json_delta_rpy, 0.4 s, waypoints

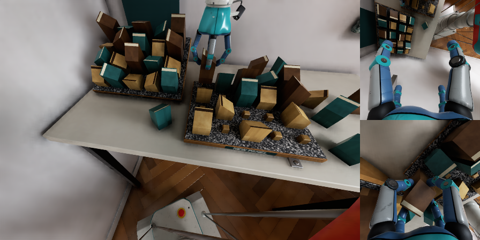R 460 -256 114, 0 -1 -100, -84 54 0, 38, tips 0 -25 122, 26 0 122, 0 26 123, -25 0 122. L 449 14 515, 0 0 -100, -89 -45 0, 126, tips 0 73 123, 73 0 123, 0 -73 123, -73 0 123. Base. Head -23 50. Camera 148 -30 281, 59 -25 -77, -39 -92 0

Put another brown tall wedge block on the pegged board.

{"right": {"position": {"x": -0.2, "y": 0.0, "z": -2.6}, "rotation": {"roll": 0.1, "pitch": -0.1, "yaw": 0.1}, "grip": 0.18, "thumb": {"thumb_x": 0.0, "thumb_y": 19.1, "thumb_z": -9.6}, "index": {"index_x": -26.0, "index_y": 0.0, "index_z": -12.9}, "middle": {"middle_x": 0.0, "middle_y": -27.1, "middle_z": -14.0}, "ring": {"ring_x": 26.5, "ring_y": 0.0, "ring_z": -13.5}}, "left": {"position": {"x": -0.4, "y": 0.4, "z": 0.1}, "rotation": {"roll": 0.0, "pitch": 0.0, "yaw": 0.1}}, "head": {"pan": 0.1, "tilt": -0.1}}
